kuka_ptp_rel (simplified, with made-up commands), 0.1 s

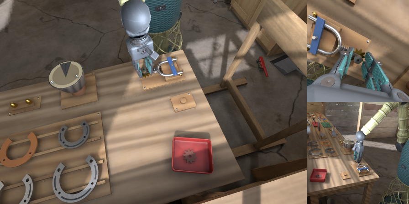R joints 161 -4 4 119 5 -42 168, 621 -165 922, 0 1 -100, 23 -97 -1, 34. Torso joints 459. Base. Camera 1060 -191 1452, -46 6 -88, 20 98 -4

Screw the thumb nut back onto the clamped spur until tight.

GRIP(33.9)
